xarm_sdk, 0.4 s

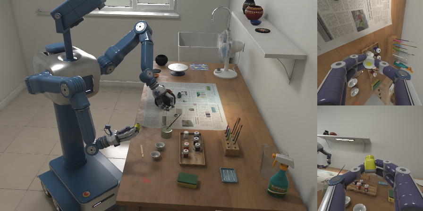R 635 39 208, 49 79 37, 79 -58 18, 19, tips 0 -18 144, 12 18 146, -12 18 146. L 533 385 167, 61 28 -74, 66 34 67, 16, tips 0 17 145, 12 -16 146, -12 -18 146. Camera 1598 -669 1028, -65 58 -50, 66 75 1
right.set_servo_cartesian([635.0, 39.2, 208.2, 25.8, -65.5, -149.9])
right.set_gripper_position(127)
right.move_thumb(0.0, -18.1, 144.3)
right.move_index(11.5, 17.8, 145.9)
right.move_middle(-11.5, 17.9, 146.1)
left.set_servo_cartesian([532.9, 384.9, 166.8, 138.0, 1.1, 116.1])
left.set_gripper_position(110)
left.move_thumb(0.0, 16.6, 144.7)
left.move_index(11.5, -15.8, 146.1)
left.move_middle(-11.5, -17.8, 146.2)

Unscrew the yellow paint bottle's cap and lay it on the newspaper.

right.set_servo_cartesian([635.0, 39.3, 208.3, 25.7, -65.4, -149.8])
right.set_gripper_position(27)
right.move_thumb(0.0, 8.4, 130.6)
right.move_index(11.5, -3.7, 136.9)
right.move_middle(-11.5, -4.2, 136.3)
left.set_servo_cartesian([466.6, 399.1, 96.5, 158.2, 2.1, 135.2])
left.set_gripper_position(13)
left.move_thumb(0.0, -10.2, 130.8)
left.move_index(11.5, 5.9, 136.3)
left.move_middle(-11.5, 5.7, 135.8)
